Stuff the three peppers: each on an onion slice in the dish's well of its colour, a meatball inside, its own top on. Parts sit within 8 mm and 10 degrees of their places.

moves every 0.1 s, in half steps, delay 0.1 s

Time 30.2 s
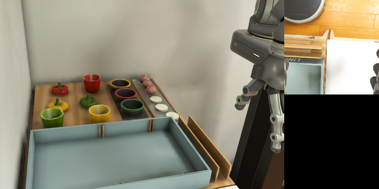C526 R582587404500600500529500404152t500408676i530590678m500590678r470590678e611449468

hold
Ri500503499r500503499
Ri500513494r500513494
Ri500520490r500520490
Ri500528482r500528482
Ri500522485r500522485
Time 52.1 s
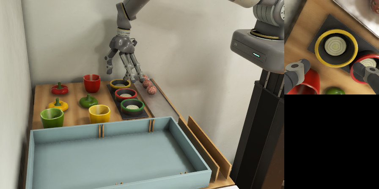C526 R478623553491599489577500436082t500447676i530622659m500552678r470623658e532505490

R409480474510486495500
R423486478508484495500
R438494483508484495500
R459504490508486497500
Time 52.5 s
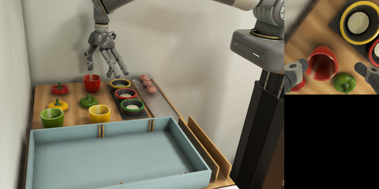C526 R459618548498600495584499445086t500444676i530624657m500553678r470624657e530512491

R479510492508488497500
R494506497504492500500
R498502500
hold
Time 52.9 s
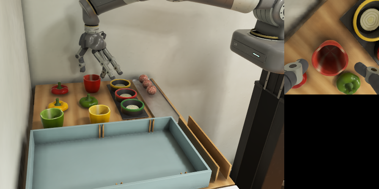C526 R453620546501600500588499453086t500444676i530624657m500553678r470624657e529517492

hold
R498518500
R498536500
R498540500
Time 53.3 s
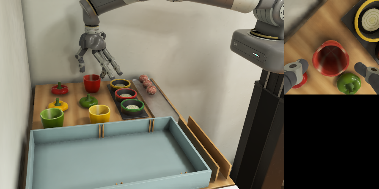C526 R453621546500600500588500453086t500444676i530624657m500553678r470624657e528518493

R500532500t500504500m500496500
R500520500t500505500m500495500
R500510500
Rt500505500m500495500
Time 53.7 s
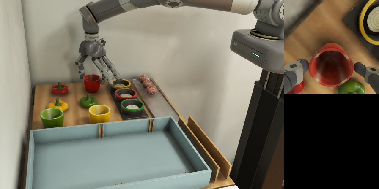C526 R453628546500600500588500453081t500447676i530624657m500551678r470624657e527523494

R500500500t500505500m500495500
Rt500505500m500495500
Rt500501500m500498500
R502496500t500503499i500495504m500494499r500497503
R504478500500496500500i500493506r500495505
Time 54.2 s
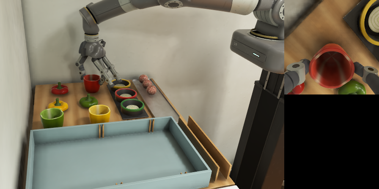C526 R453629547500600500588500453074t500450676i530624657m500547678r470624657e527523494

R510458497500490500500t500504499i500492506m500493499r500493506
R539450486500488500500t500505500i500492506r500492506e520452458
R567450471500490500500i500492506r500492506e531436436
R584462461500490500500i500493505r500492506
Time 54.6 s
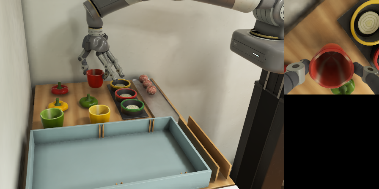C526 R459620544499600500591500460072t500451676i530615664m500546678r470616664e530516489

R594478460500488498500i500493505r500492505
R596488460502488498500i500494504r500493504
R592490460502490498500
R583492463500490498500
